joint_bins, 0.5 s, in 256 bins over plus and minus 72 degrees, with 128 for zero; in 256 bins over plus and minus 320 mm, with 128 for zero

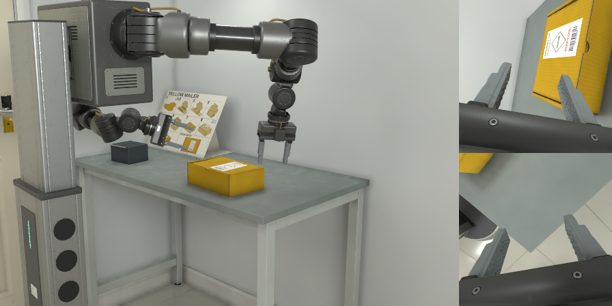R joints 88 42 -110 101 -61 0 88, 506 -267 147, 1 17 -99, 87 -49 -8, 70. L joints 27 36 -96 130 59 -40 -68, 422 74 179, 80 -50 -32, -38 0 -93, 60. Torso joints 827. Base. Camera -665 -1458 525, 63 75 -21, 77 -64 0

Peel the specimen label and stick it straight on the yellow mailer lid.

done
